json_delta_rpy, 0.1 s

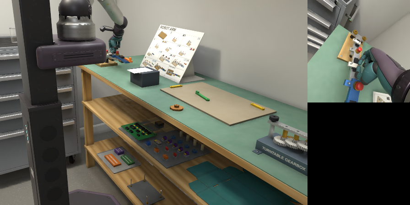R 477 538 936, 1 1 -100, 16 99 2, 0, tips 18 37 105, 19 56 106, 6 43 74, -10 40 66, -21 39 59. Base. Camera -322 -1074 1301, 54 77 -36, 83 -56 4

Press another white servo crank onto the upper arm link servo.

{"arm": {"position": {"x": 0.0, "y": 0.4, "z": 3.4}}}
